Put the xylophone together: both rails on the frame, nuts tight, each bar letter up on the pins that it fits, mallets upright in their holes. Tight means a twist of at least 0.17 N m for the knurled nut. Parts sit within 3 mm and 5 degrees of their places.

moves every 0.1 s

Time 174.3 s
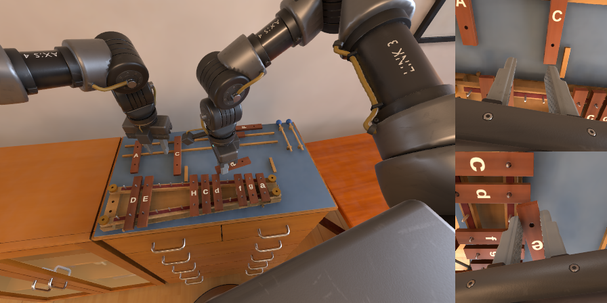C549 R496626332500600501456499590023e544519343 L449620347500600506600500503036e414533296

R508500466499444500500e493491495 L524535525
R508500467500444500500e491494495 L513536515
R508500467500445499500 L504526507
R506499470500450499500 L498513502
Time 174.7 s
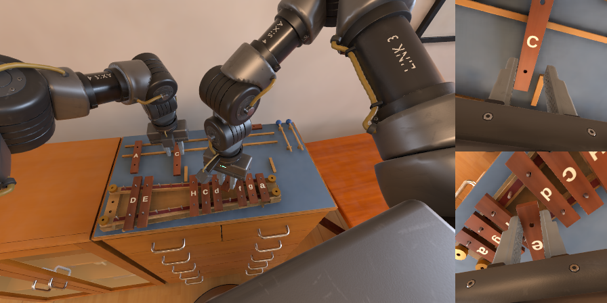C549 R500627319500600500405499531023e540516341 L456633354499600507599500514033e426543299

R505500474500457500500
R504504483499473500500
R503507491499487500500
R501506497500496500500
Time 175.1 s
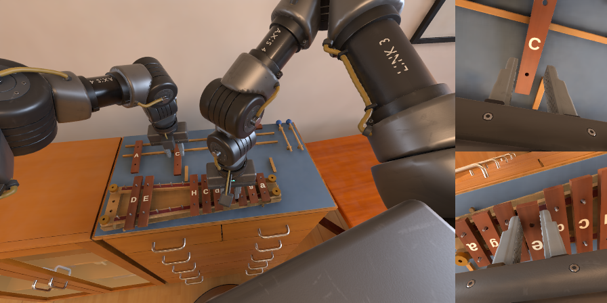C549 R501628311500600500401500489023e537518341 L455634355499600508599500514033e426544300

R500502499500499500500
L500500499
R500499499500500500500
R500500500
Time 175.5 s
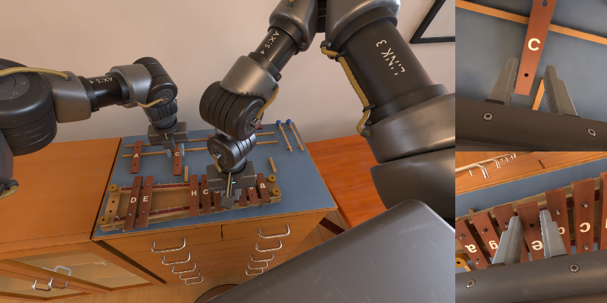C549 R502628311500600500401500488023e537518341 L455634354499600508599500513033e426544300

hold
hold
R500500501
hold
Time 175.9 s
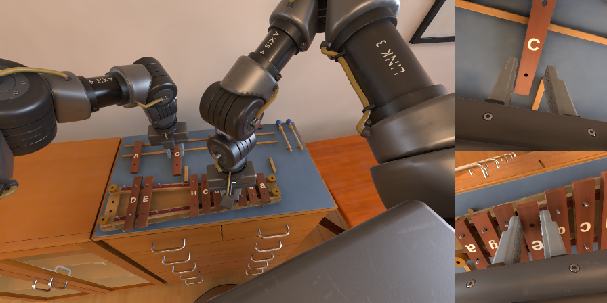C549 R502629311500600500401500488023e537518341 L455634354499600508599500513033e425544300

hold
hold
R500504499501499500500 L500507499
R500507499e491503498 L499515499
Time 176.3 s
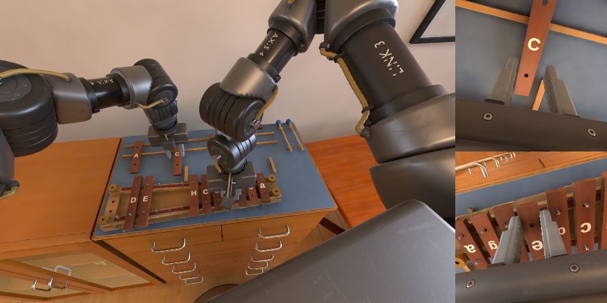C549 R501630311500600500401500487023e536519341 L455636354499600508599500513033e425545300

R500509499501499499500e491505500 L499519499
R499509500e493507501 L500517499
R500507499 L500511499
R500502499500500501514 L500504500500500500467
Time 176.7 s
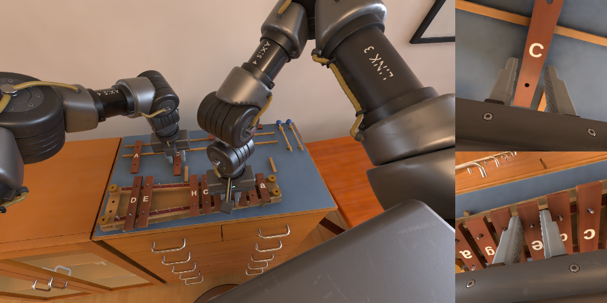C549 R501633311501600501401501487023e533521341 L455642354499600508599500513033e426549300

R500500499500499501505
hold
hold
R500498500 L500499500
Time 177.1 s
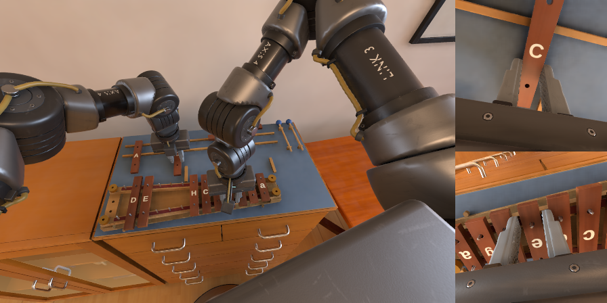C549 R501633311500600501401500486028e534521342 L455642354499600507599500513023e426550300

R500492501 L500493500
R500486504500502500500 L499484498
R500487517500511500500 L495470491
R499492533500522500505 L489462482
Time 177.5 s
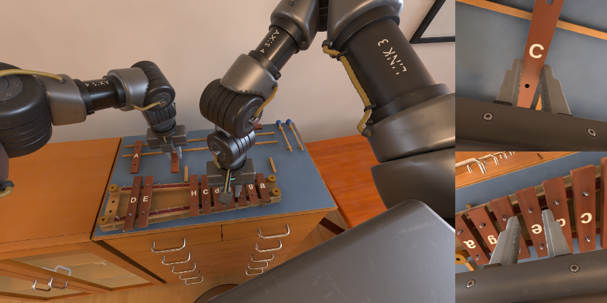C549 R501628316500600501400500496028e537518341 L454633352499600508599500514023e423545300

R497496550500532500500e532507509 L480468467498500500500
R496498561500538500503e532514511 L472481453497500500500
R497500567500541500500e525514509 L467492446496500499500
R497500568500543500500 L465497443496501499500e446490476
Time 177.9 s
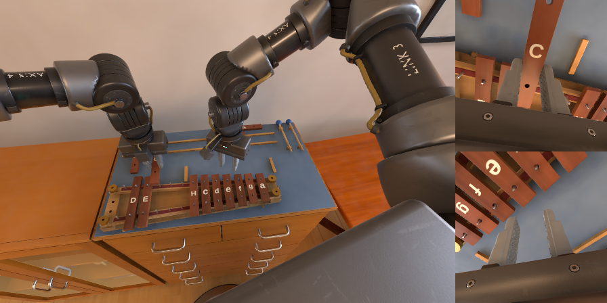C549 R500628340500600500412500548031e549522345 L443626333499600505599500513023e403536293

R497500568501543500500 L464500442e453484473
R497499567501542500500e504521507 L466500443497500500500e457485472
R497499567501543501500e498524507 L468500446496500500500e460492473
R498501565501542501500 L472501453e464497474
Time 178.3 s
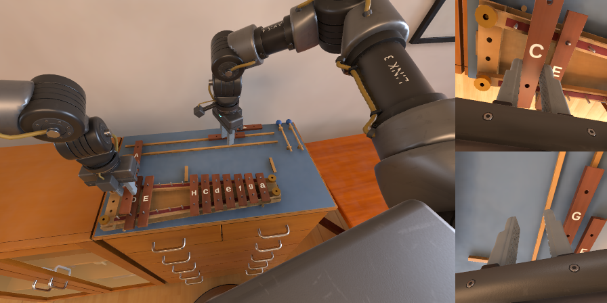C549 R499627368500600500456500590031e551529348 L429626312499600502599500513023e385532282

R497505556501535500505 L481505468e475502482
R497509543501527500500 L489507481498500499500e488504491
R497513525501516500500 L496506492
R500516511501506500497
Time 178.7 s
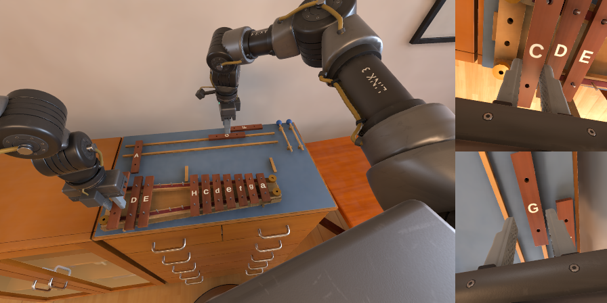C549 R499631383500600500488500599036e545536348 L426628304501600500599499513023e379532277

R500512502
hold
hold
hold
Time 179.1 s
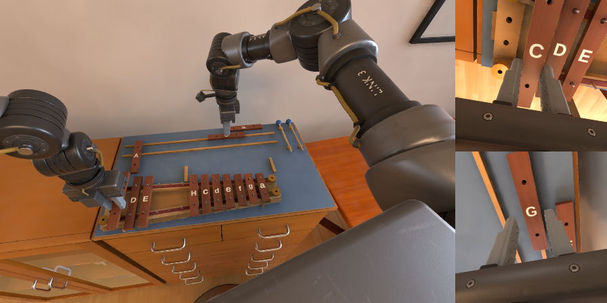C549 R498633383500600501488499599033e544539349 L425628304500600500599500513023e378532277

hold
hold
hold
hold
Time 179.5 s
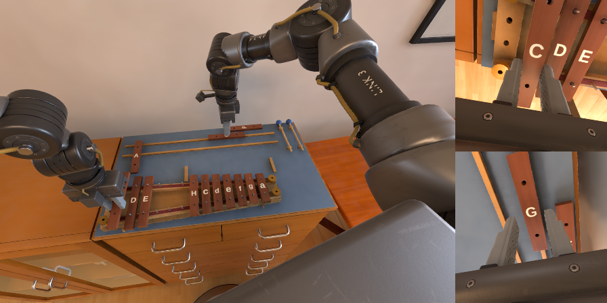C549 R498633383500600501487499599033e544539349 L425628304500600500599500513023e378532277

hold
R500499499
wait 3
R501507500 L500504499
R502516500499500500500 L499508499501501501500
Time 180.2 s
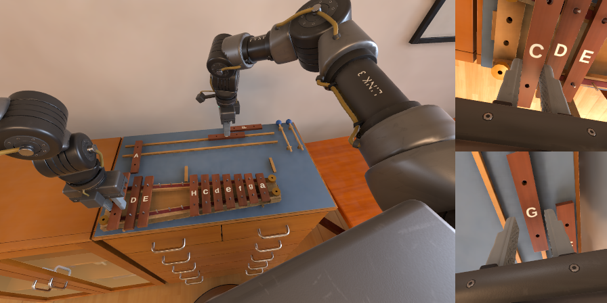C549 R499635383500600501487500599033e544539349 L425629304500600500599500513023e378533277

R502521500 L499510499
R501519501 L499510500
R500512501 L500506500
R500505500500501500467 L500502500500500500515
